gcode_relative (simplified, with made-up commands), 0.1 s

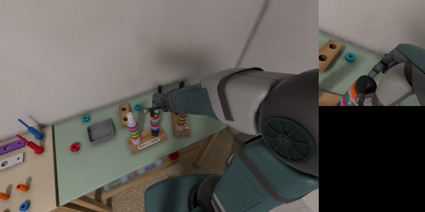R 436 135 205, 0 21 -98, 100 1 0, 23, tips 16 20 124, 15 72 125, 7 44 66. Base. Camera 15 164 774, 62 -8 -78, -12 -99 0

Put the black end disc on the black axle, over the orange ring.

G91 G1 X0.0 Y0.0 Z0.0 A0.0 B0.0 C0.0 S7.6
M100 (thumb) -0.4 -1.9 0.8
